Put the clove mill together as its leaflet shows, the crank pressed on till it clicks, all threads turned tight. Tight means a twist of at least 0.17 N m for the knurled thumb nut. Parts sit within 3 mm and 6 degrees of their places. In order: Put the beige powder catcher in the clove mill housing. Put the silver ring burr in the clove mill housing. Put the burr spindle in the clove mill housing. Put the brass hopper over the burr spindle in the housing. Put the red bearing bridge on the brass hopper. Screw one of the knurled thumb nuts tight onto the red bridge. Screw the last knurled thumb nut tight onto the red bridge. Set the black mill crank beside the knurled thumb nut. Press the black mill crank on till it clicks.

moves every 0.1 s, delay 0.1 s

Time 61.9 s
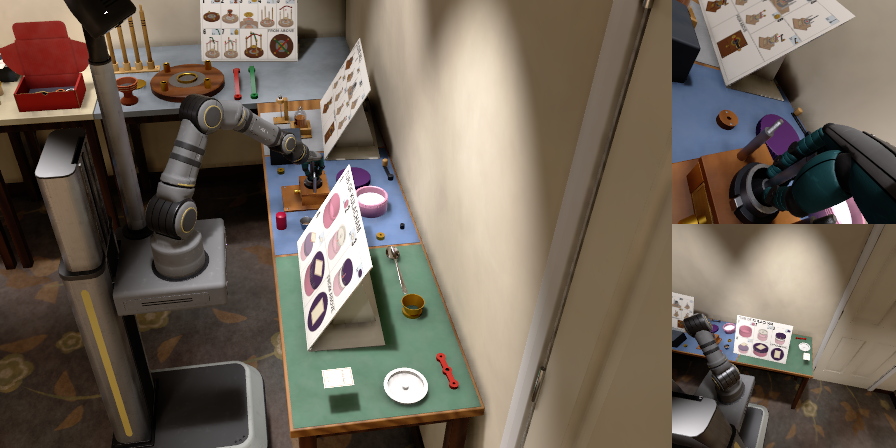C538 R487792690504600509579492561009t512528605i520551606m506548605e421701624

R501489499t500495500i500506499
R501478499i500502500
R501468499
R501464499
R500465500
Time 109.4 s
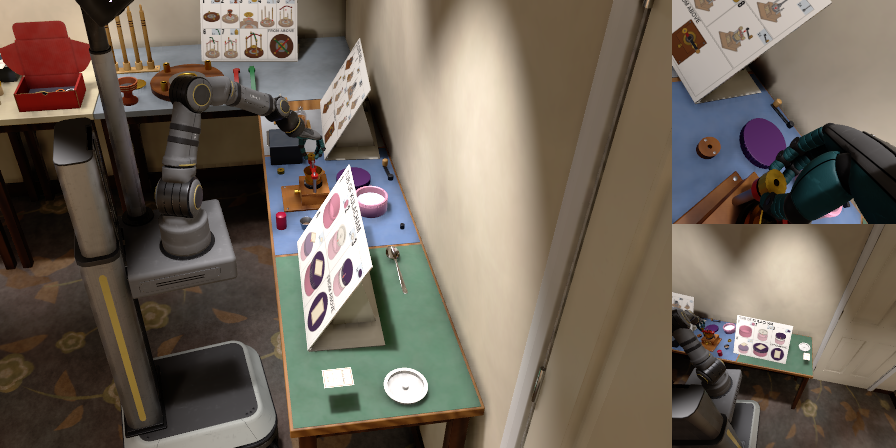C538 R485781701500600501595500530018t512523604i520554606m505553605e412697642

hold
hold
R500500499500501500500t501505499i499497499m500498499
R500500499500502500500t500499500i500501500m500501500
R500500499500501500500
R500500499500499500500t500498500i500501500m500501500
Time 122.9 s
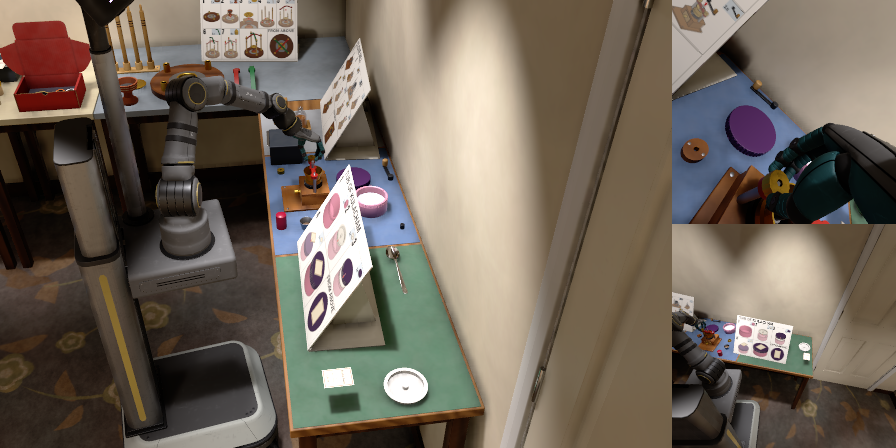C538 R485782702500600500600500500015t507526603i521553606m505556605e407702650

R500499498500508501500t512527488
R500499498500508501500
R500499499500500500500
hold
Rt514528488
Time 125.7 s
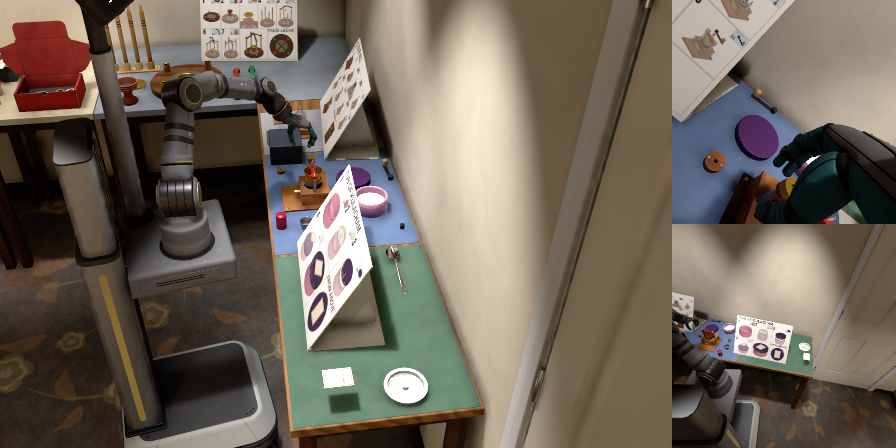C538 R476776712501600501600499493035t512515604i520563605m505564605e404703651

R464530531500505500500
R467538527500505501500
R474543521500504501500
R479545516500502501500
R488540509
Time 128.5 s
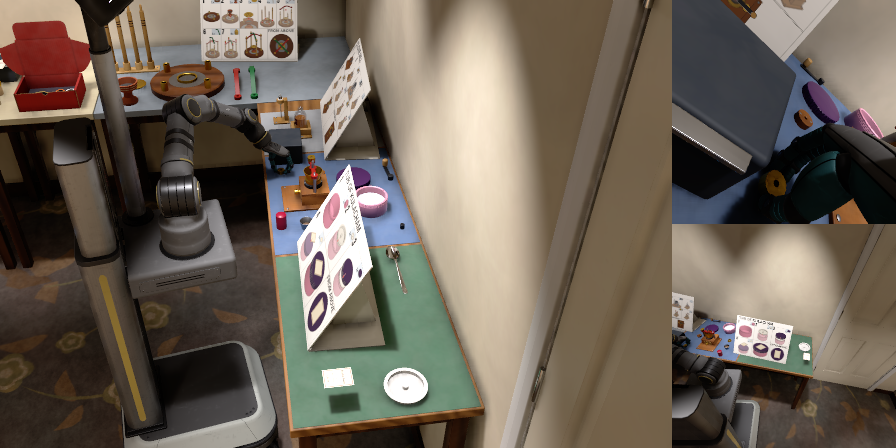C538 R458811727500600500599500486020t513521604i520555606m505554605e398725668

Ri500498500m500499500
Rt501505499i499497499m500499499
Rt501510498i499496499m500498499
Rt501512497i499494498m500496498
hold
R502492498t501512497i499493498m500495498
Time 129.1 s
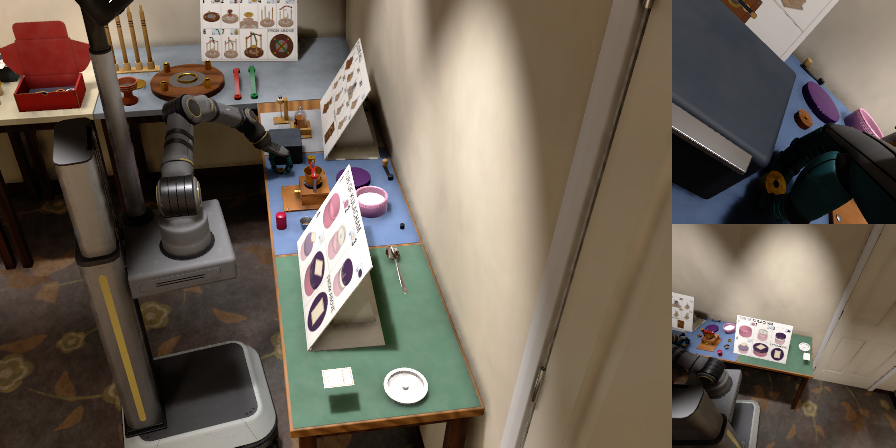C538 R458811727500600500599500486018t513523604i520553606m505553605e398725668

R503479496
R507462490500499500500
R511449483
R515442477500498500500
R517441472500498500500
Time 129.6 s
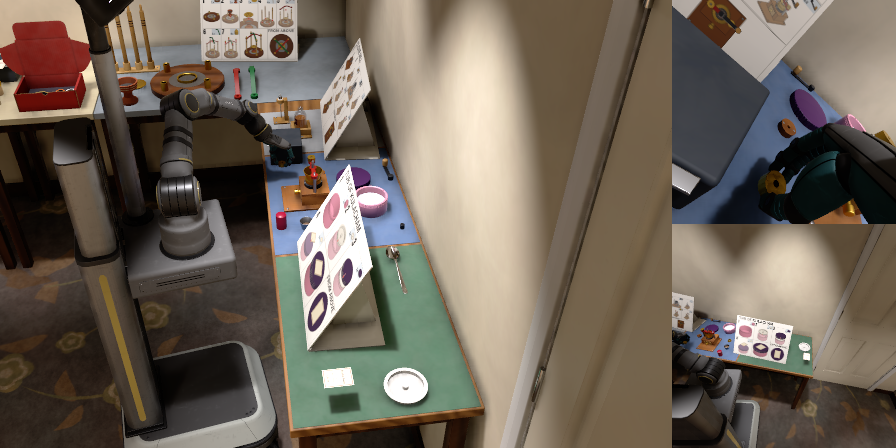C538 R461797723500600501599500487018t512523604i521553606m506553605e398714661

R520443468500497500500
R523446465500497500500
R527451460
R530457456499498500500
R533468451499498500500
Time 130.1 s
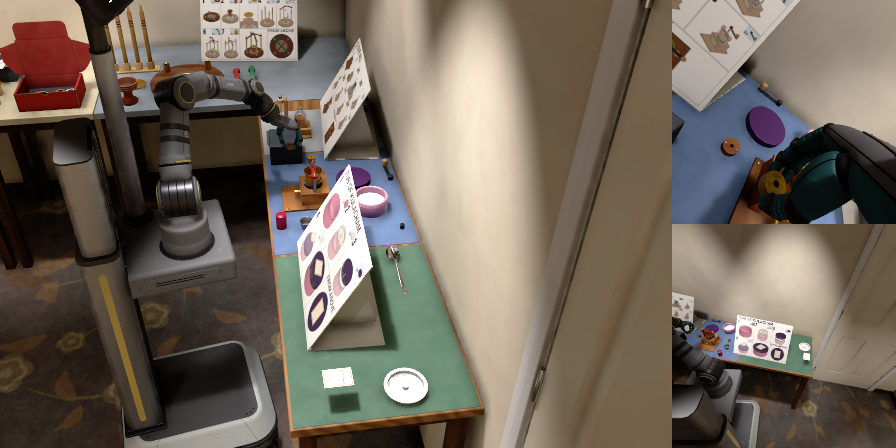C538 R469775710501600501600500491018t512523604i521553606m506553605e400701649

R535481447499497500500
R536497446
R534513449500498500500
R527524460
R517529473
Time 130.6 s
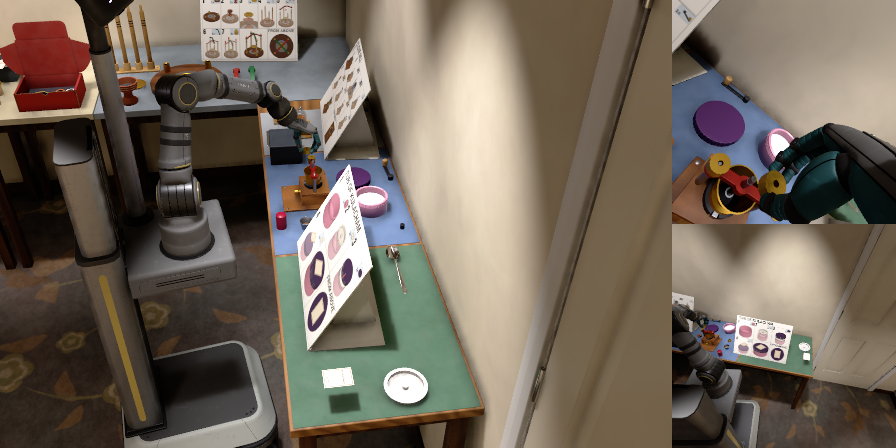C538 R485770685500600501600500495018t512523604i521553606m506553605e406692634

R508524486
R503514494
hold
hold
hold
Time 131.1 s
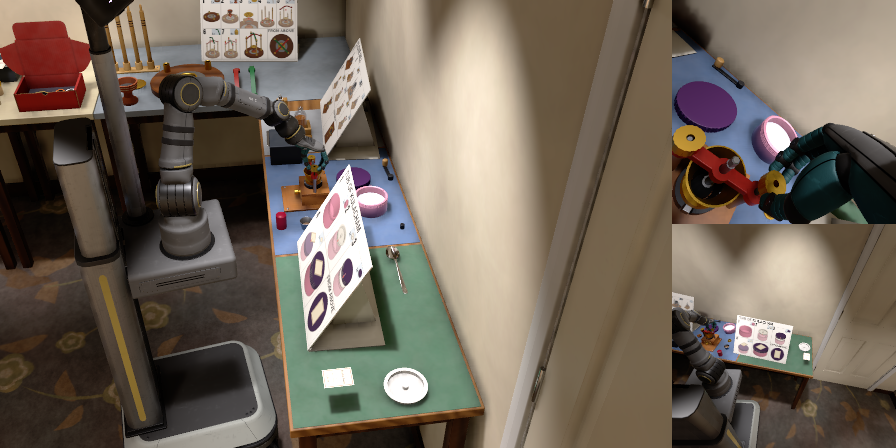C538 R488777680500600501600500495018t512523604i521553606m506553605e407693636

R501500500
R501502500501500500500
R500504500
R500506499
R500506499
R501507499
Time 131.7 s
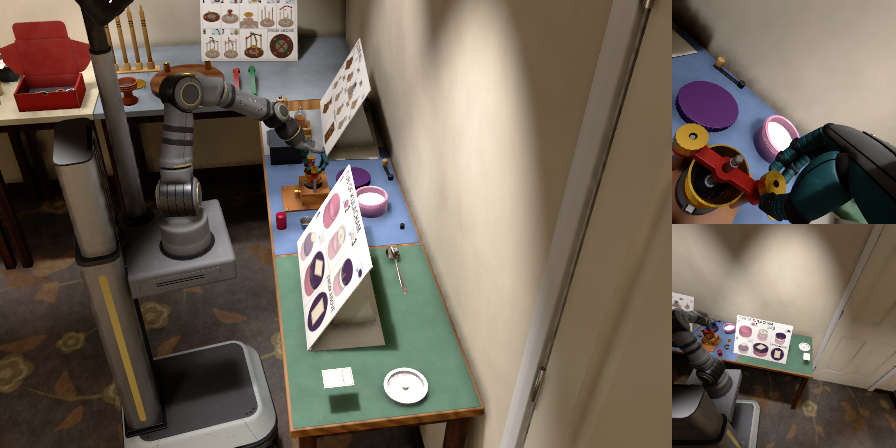C538 R488779680501600502600499495018t512523604i521553606m506553605e407694637

R501507499
R501507499
hold
hold
R501499499
hold
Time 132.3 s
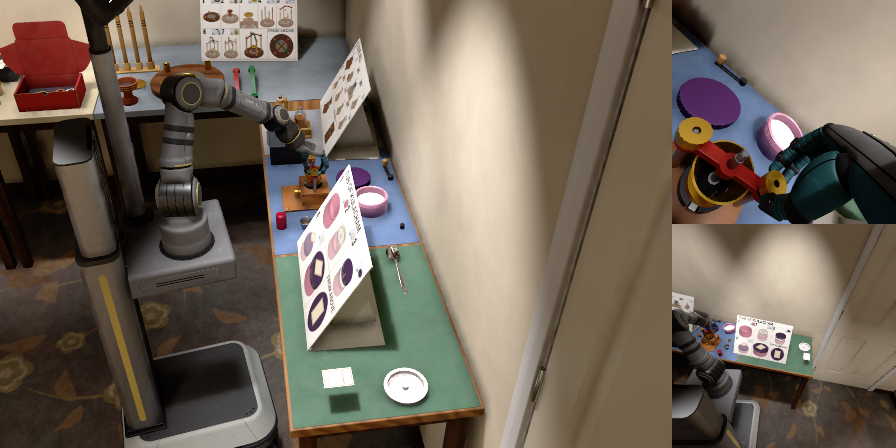C538 R488781680501600502600499495018t512523604i521553606m506553605e407694638

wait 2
Rt502512497m499496499
hold
Rt501506499i499496499m500498499
R501500500500501500500t500501500i500499500m501500500
Rt500499500i500501500m501501500
Rt500499500i500502500m500502500
R500501499500499500500t500498500i500502500m500502500
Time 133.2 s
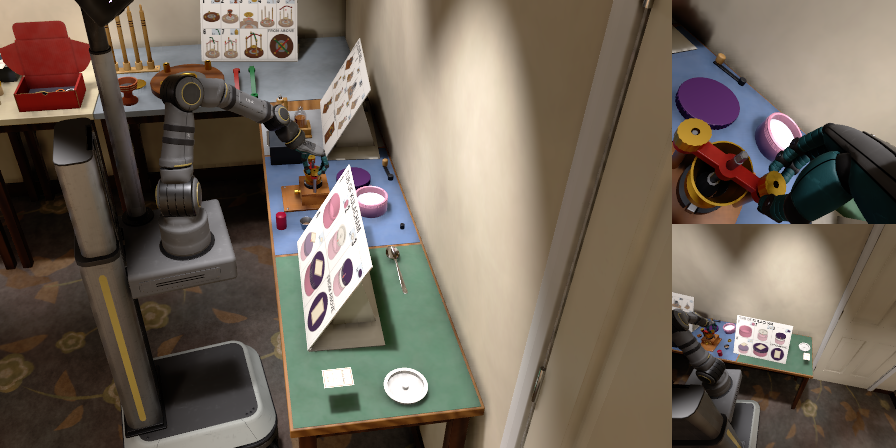C538 R488781680501600501600499495021t512520605i521554606m506554605e407694638

R500503499499499500500t500498500i500503500m500503500
R498504497t500496500i500506500m500505500
R494503492499499501500t500498500
R490501486m500503500
R486499483i499501500
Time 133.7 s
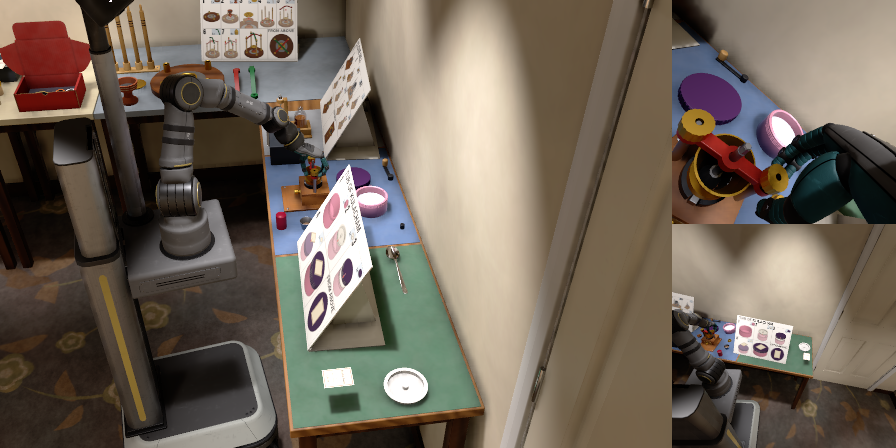C538 R486782678500600500600500496031t512518605i521562606m506560605e406694637

R496499485500500500500
R519499490i499496499
R535499506
R530500531
R505501543
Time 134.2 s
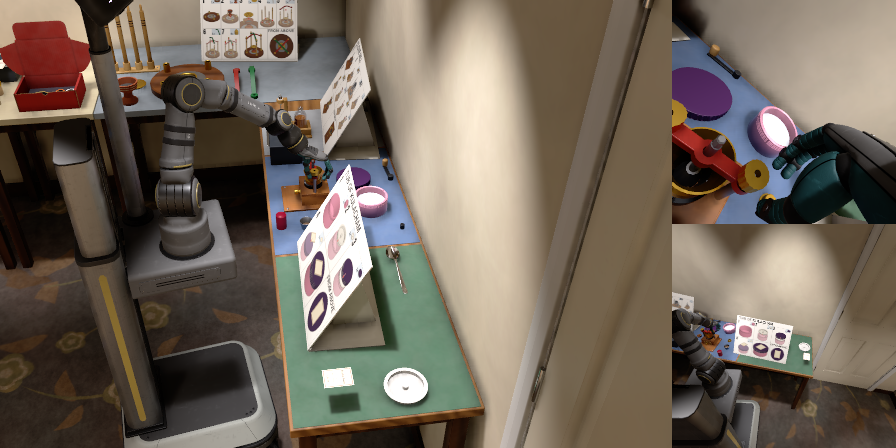C538 R492782676500600500600500496030t512517605i520560605m506560605e408694637

R475500535t504503500
R463499512t517508501
R472499473t510508500
R496499456t502502500
R524501461t499500500
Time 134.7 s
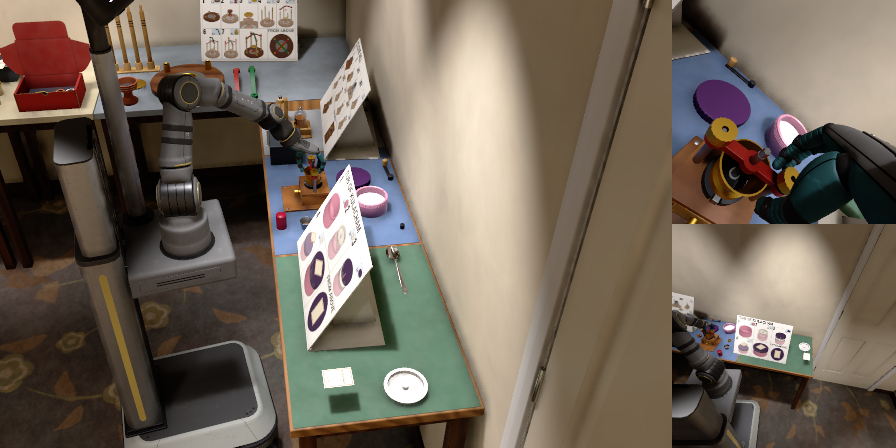C538 R484782680501600501600499497037t514519604i523568606m507568607e405693636

R534501488m498490498
R529500527m499498500
R505501543
R476500536
R464499512t516508501
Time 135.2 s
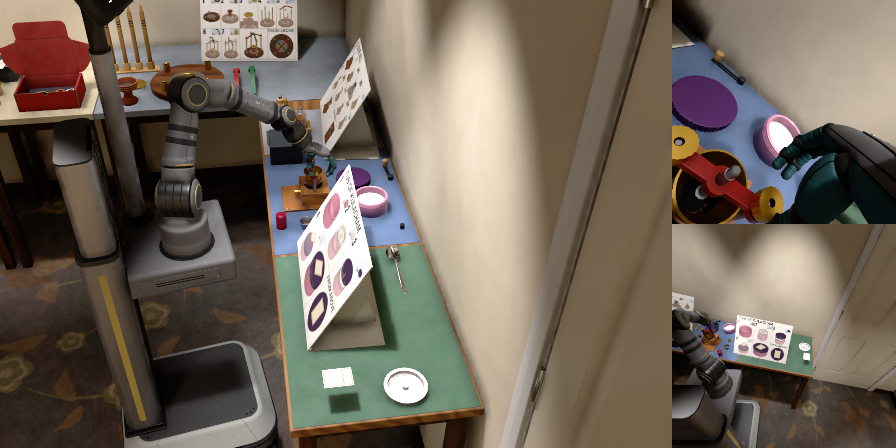C538 R492782683500600500600500496038t500509603i520560605m505560605e410697641

R472499472t509507500
R496499455t502502500
R523501461t499500500
R534501489m499491497
R530500527m500498499
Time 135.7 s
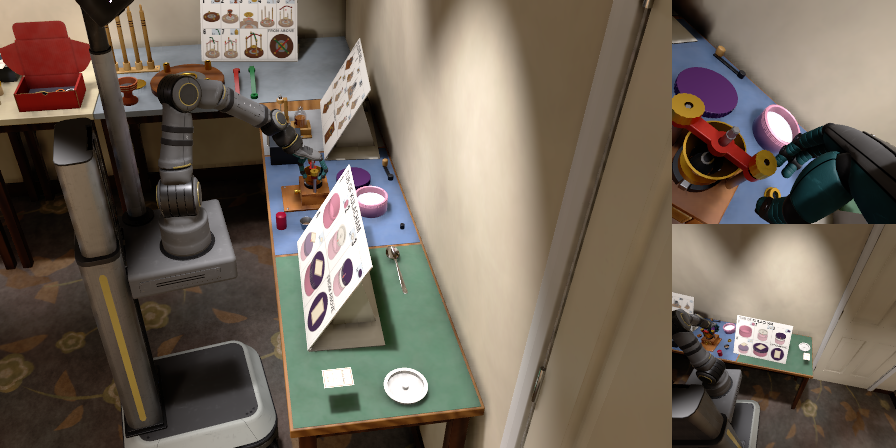C538 R490782675500600501600500496030t513518604i520561605m505560605e408694636

R506501543
R476500535m500501501
R463499512t516507502
R472499473t510508500
R496499456t502503500
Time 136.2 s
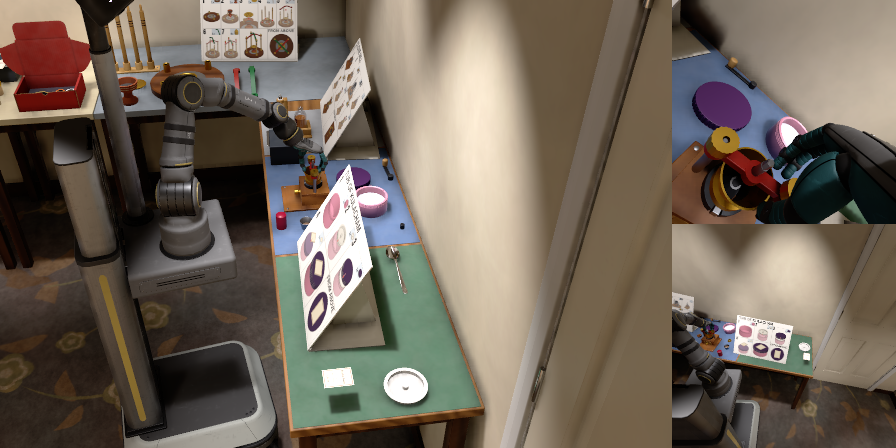C538 R484782684501600501600499497034t513518605i520560605m507569607e405694639

R524501461t499500500m498491498
R534501489m499491498
R529500527m500498499
R505501543
R476500535m500501500
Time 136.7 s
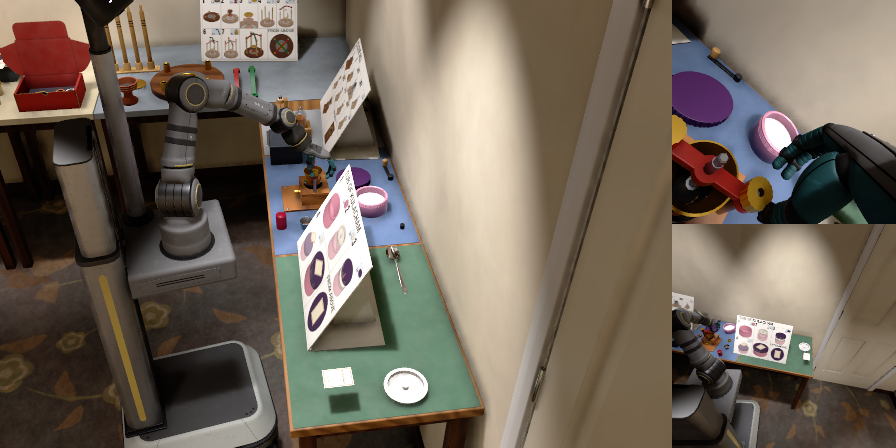C538 R493782681500600499600500496037t499511603i520560605m505560605e410697641

R464499511t516508501
R472499472
R496499455t502503500
R524501461t499500500m498491499
R535501489t499500500m499491498
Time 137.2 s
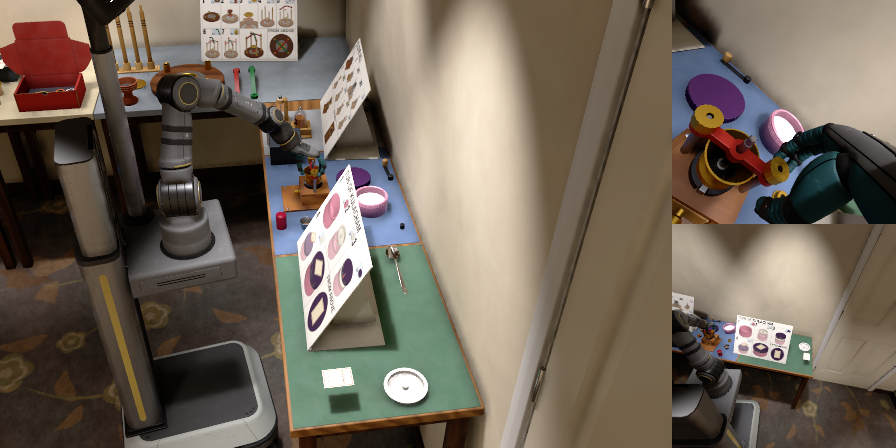C538 R486782675500600501600500497032t513518604i521563605m505562605e406693635

R529500528m500498500
R505501543
R475500535
R464499512t516507502
R472499473t510507500
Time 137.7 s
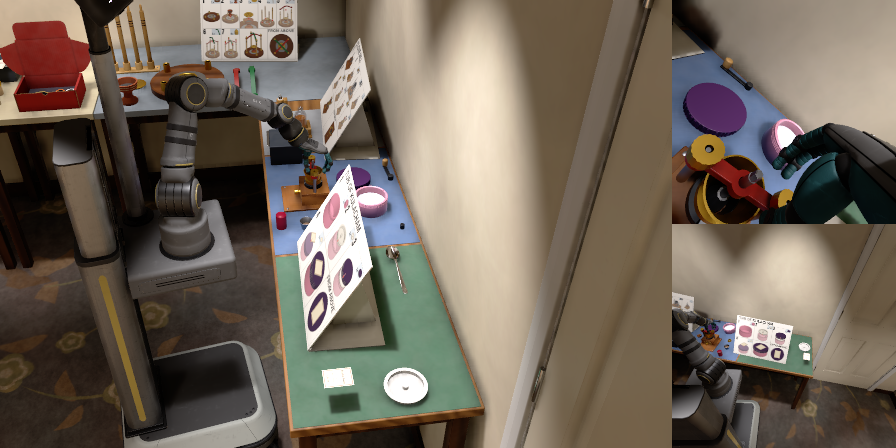C538 R486782686500600500600500496032t511516605i520560605m505560605e407696641

R496499455t502502500
R523501461
R535501488m499490498
R530500527t499500500m500498499
R506501543
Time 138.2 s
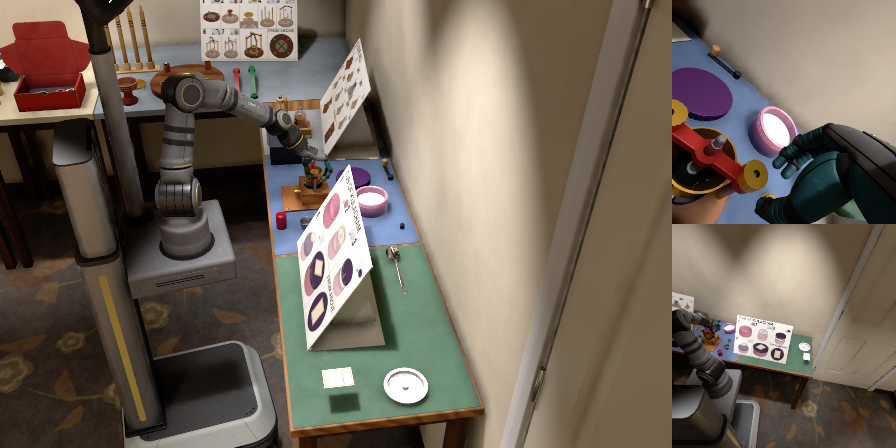C538 R492782676500600500600500496030t513518604i520561605m505560605e408694636

R475500536m500501500
R463499512t516507501
R472499473t510508500
R487499456t502502500
R495501462
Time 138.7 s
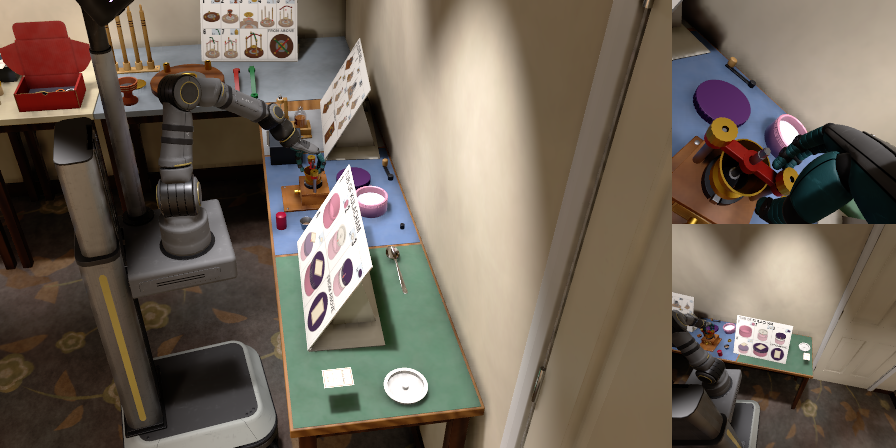C538 R484782682501600501600499497036t514518604i521563606m508571607e405694639

Rm498489498
Ri498490499m500497500
Rm500500501
Ri500499500m500501500
R510500499
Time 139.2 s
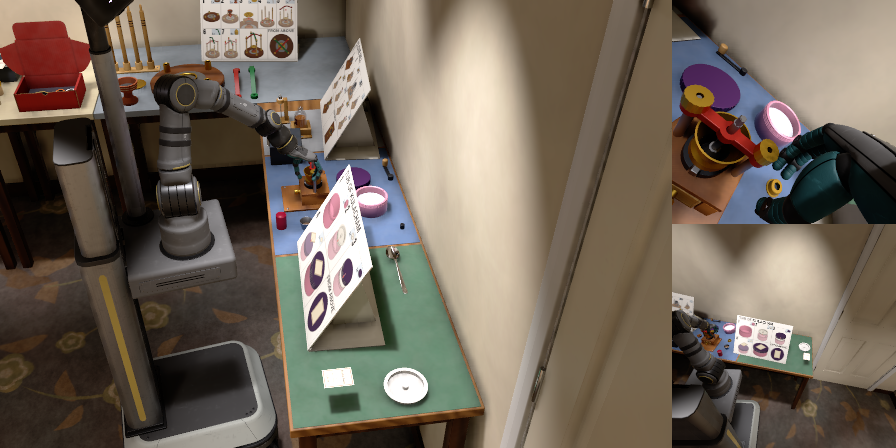C538 R482782674500600500600500496029t513518604i520559605m505560606e405692633

R529500498
R540500508i500501500
R531499531
R505500543500500500500
R475499536
